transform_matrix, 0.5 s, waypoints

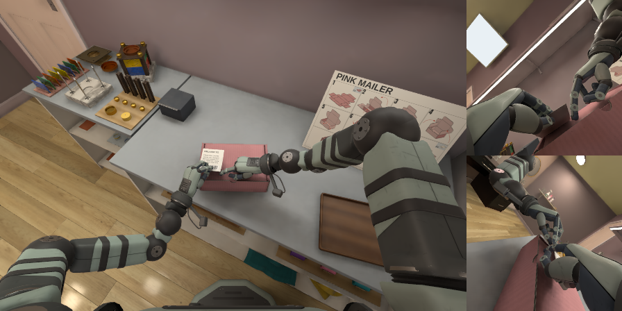R 497 -10 67, 8 37 -93, 21 90 38, 0, tips 28 66 79, 24 93 102, 5 34 54, -8 31 49. L 503 80 106, 74 -50 -45, -49 4 -87, 0, tips 12 -35 104, 19 -43 106, 4 -44 104, -8 -34 50. Base. Head 0 54. Camera 128 0 710, 58 0 -81, 0 -100 0
right matrix: -0.975 0.206 0.080 0.497 0.221 0.903 0.369 -0.010 0.004 0.377 -0.926 0.067; gripper: 0.000; thumb: 0.028 0.066 0.079; index: 0.024 0.093 0.102; middle: 0.005 0.034 0.054; ring: -0.008 0.031 0.049
left matrix: -0.450 -0.493 0.745 0.503 -0.867 0.042 -0.497 0.080 0.213 -0.869 -0.446 0.106; gripper: 0.000; thumb: 0.012 -0.035 0.104; index: 0.019 -0.043 0.106; middle: 0.004 -0.044 0.104; ring: -0.008 -0.034 0.050
base: 0.000 0.000 0.000
head: 0.000 0.949

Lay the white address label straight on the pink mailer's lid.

right matrix: -0.975 0.206 0.080 0.497 0.221 0.903 0.368 -0.022 0.004 0.377 -0.926 0.071; thumb: 0.028 0.066 0.080; index: 0.025 0.092 0.102
left matrix: -0.450 -0.493 0.745 0.506 -0.867 0.042 -0.496 0.080 0.213 -0.869 -0.446 0.114; gripper: 0.001; thumb: 0.015 -0.054 0.096; index: 0.017 -0.031 0.101; middle: 0.005 -0.037 0.101; ring: -0.008 -0.036 0.047
